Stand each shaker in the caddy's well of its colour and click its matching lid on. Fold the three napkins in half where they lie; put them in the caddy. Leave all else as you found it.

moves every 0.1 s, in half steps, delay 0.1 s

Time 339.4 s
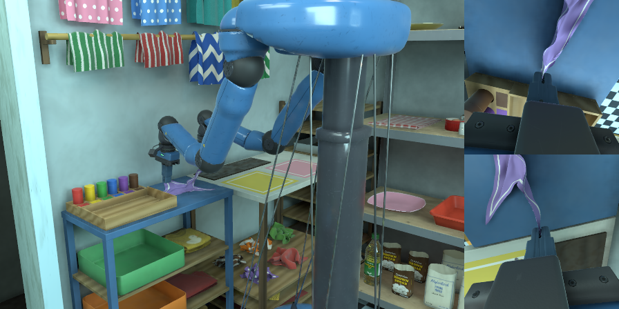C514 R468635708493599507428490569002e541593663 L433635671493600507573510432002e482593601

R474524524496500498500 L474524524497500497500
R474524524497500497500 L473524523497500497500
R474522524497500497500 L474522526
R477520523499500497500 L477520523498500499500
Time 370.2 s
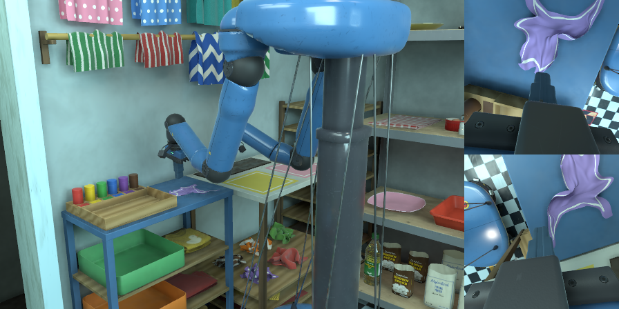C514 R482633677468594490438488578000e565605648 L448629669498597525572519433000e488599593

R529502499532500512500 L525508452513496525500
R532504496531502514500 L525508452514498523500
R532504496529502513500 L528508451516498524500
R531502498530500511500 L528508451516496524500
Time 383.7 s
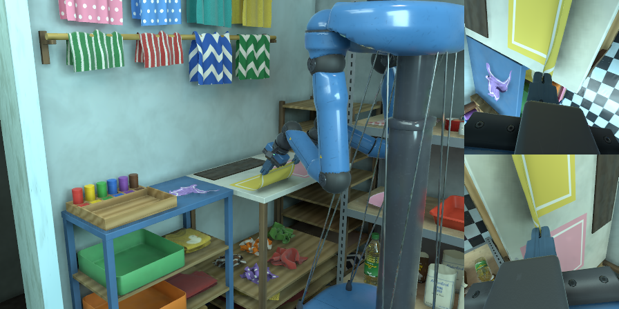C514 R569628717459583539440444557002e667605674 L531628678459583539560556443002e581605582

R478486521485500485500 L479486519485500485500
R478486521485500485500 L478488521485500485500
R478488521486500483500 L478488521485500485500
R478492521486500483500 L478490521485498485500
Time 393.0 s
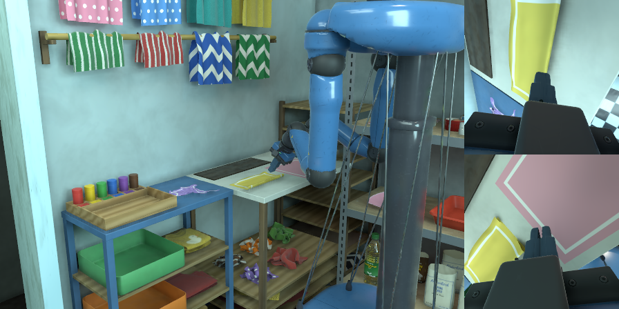C514 R577629747465589530594532513004e649607679 L543634704460581543556559442000e574607603

R541504500487564540500 L546500500514502513500
R537506501488562538495 L546500500514502513500
R537508501494560539500 L543502501514502513500
R539510501503560538500 L539502501512502512500
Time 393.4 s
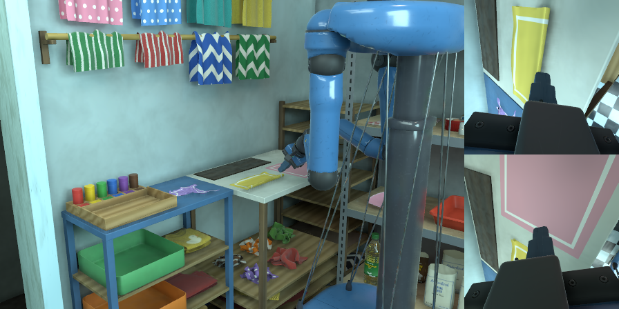C514 R586630748456580541574558467000e659606666 L554633704453571552549570448000e574607596

R535512500509554534500 L530500500509502508500
R529514498513546530500 L524500500508500506500
R519510497511534520500 L517500501505500504500
R510504498508520512500 L511500500503502503500
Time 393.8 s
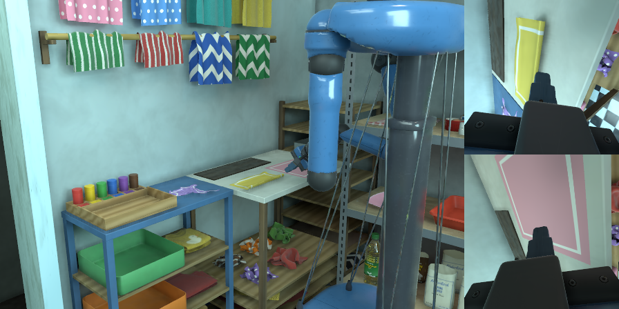C514 R594633747458566562541575448000e672601654 L560634704449564557544577453000e573607593

R504504500
L500502500500500500500
R500498500500500500500
R500498500
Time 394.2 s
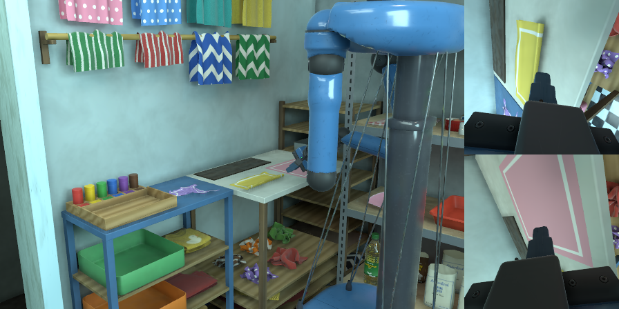C514 R594634747459563566535578448000e676599653 L561634704449563558543578454000e573607593

B500499500
B501492495
B503478488
B505465481
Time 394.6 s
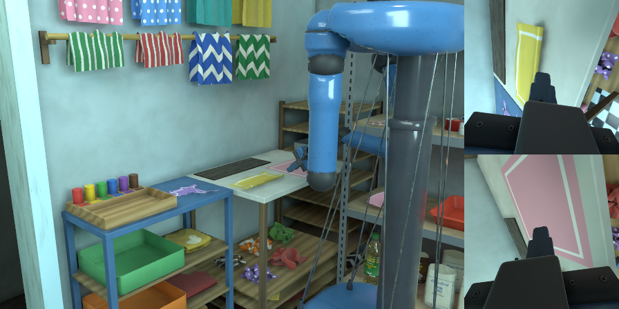C514 R597633749460563567535578448000e677599653 L563634706449563559542578454000e573607594

B505457477
B505456477
B505462480
B503475486
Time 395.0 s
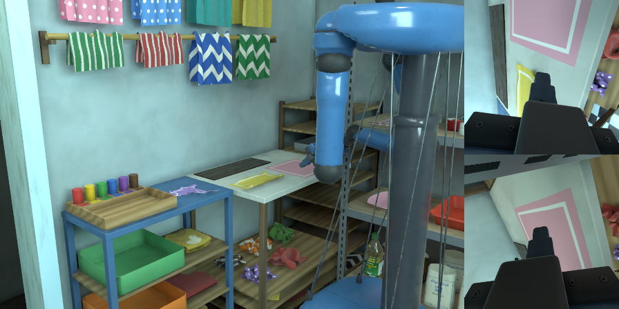C514 R617634767464563569531578445000e689599664 L581634727453563562539578450000e582607612

B501490494
hold
hold
hold
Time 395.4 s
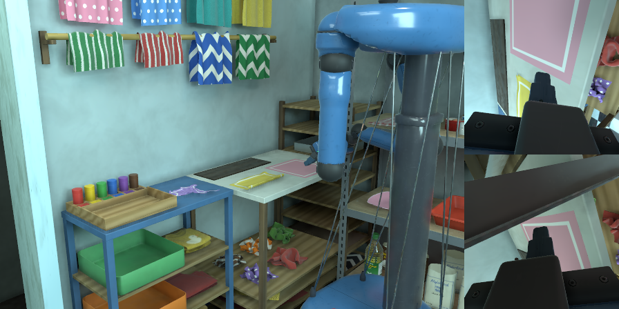C514 R622633770466563570530578445000e694599668 L584634730454563563538578450000e586607618

hold
hold
hold
hold
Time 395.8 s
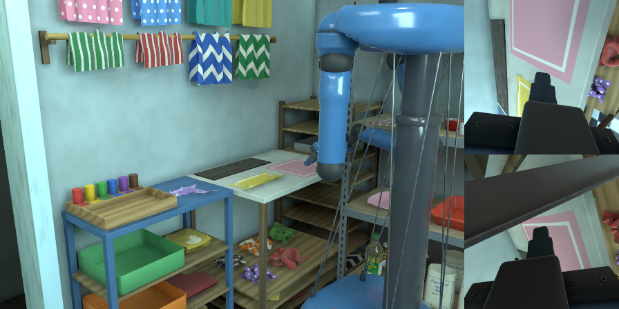C514 R622634770466563570530578445000e694599668 L585634731454563563538578450000e586607618

hold
hold
R505508493500500500518 L504506495502510501518
R509516484502500501536 L507514490502520501536
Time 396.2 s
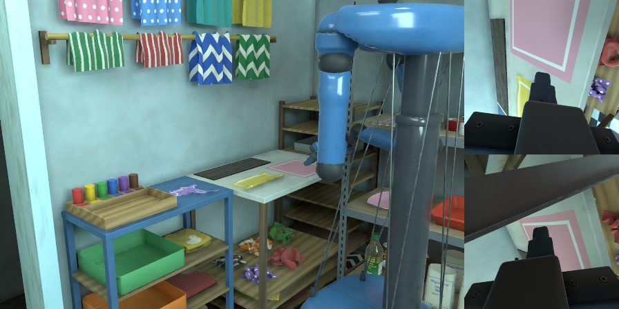C514 R622634770466563570530578445000e694599668 L585634730455563564538578450000e586607618

R511520481 L506518485502524501500
R510522482501502503540 L510522482504524502540
R508526486503502503540 L511526481504524502540
R507528488503500503540 L510528482504522502540
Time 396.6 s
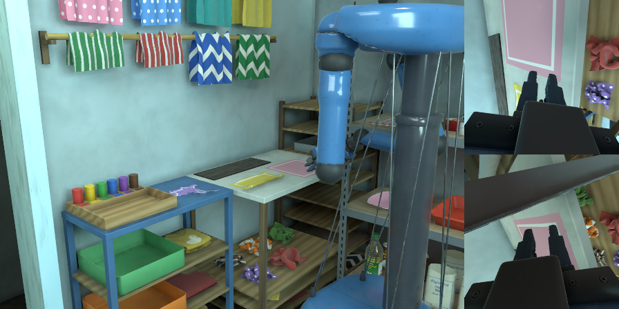C514 R624639766466561571528579446030e698597665 L587639727466561572527579445023e583606609

R507532488503500503535 L506532485504516502540
R507534488503500503536 L506534487504512502540
R506542487501500503500 L501544487501508503531
R507568483494500498500 L496540498503502503500
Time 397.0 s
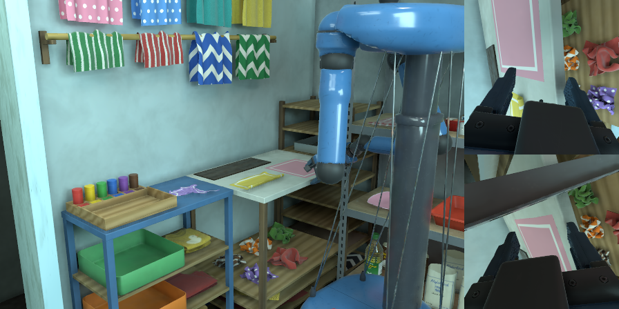C514 R625641765463555575524584451073e700596664 L588645723474558577519581445081e582604602

R506580487492500494500 L495534502
R500582496 L494528508
R496502509498500499509 L498494506 B500500500
R494492513
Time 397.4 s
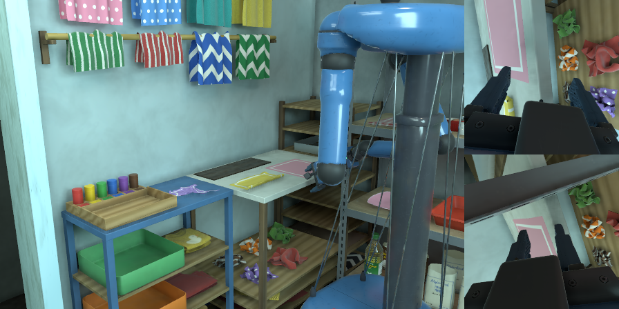C514 R626644763461552576522585453041e702595663 L588651722473557578518582446088e582604602

hold
hold
hold
R497506503
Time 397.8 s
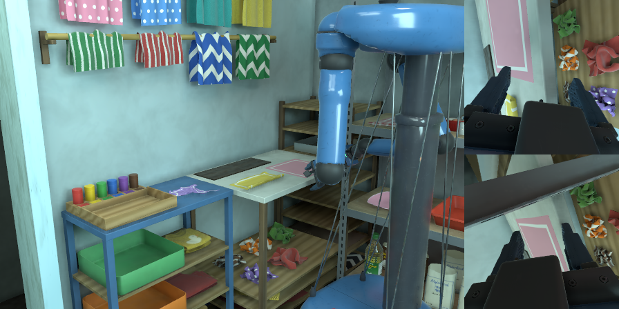C514 R626642764462552576523585453056e702595662 L588649723474557578518582446088e581604601

R498504504 L498502504
R498502504
R499502502
R501500503
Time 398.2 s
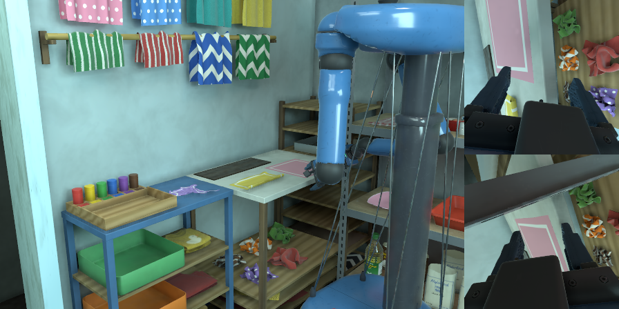C514 R625642764462553576523585452058e702595662 L588650723474557578518582446088e581604602

R502500501
R505498498
R507496494500500500512
R508498491
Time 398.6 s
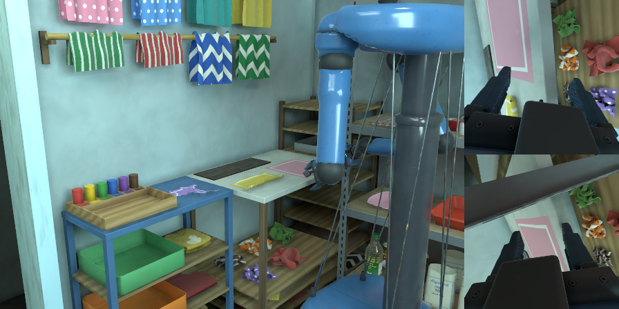C514 R626642763462553576523585452058e702594662 L588650723474557578518582446088e581604602

R508498491500500500530
R507500494
R505502498
R503506499
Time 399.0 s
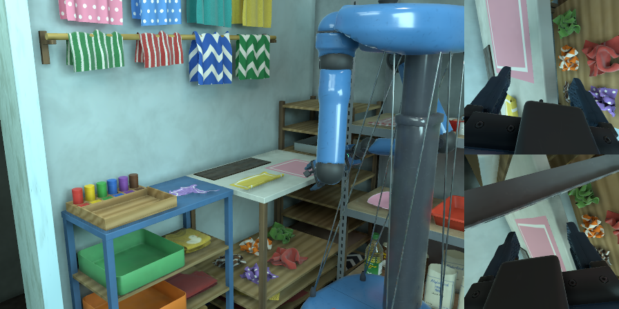C514 R628642762462553576523585452079e703593660 L588650723474557578518582446088e581604602

R497508501
R492512503496500498500
R489516504493500495500
R492520503495500496500
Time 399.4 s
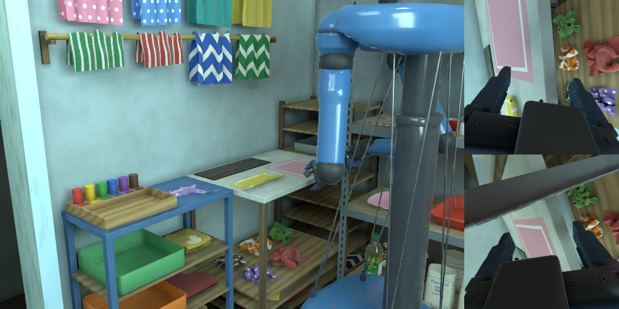C514 R627644762462555575524584451088e703594661 L588650723474557578518582446088e581604602

R496522505497500497500
R497522503
R497522501 L499502497
R497522503 L496512500
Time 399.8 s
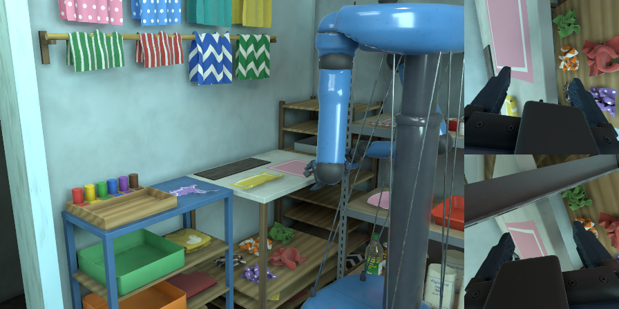C514 R626649763464557574526582449088e701595664 L588650723474557578518582446088e581604602

R496522505 L494522504
R493522506 L492522508
R493520506 L490520509
R493518506 L489518510
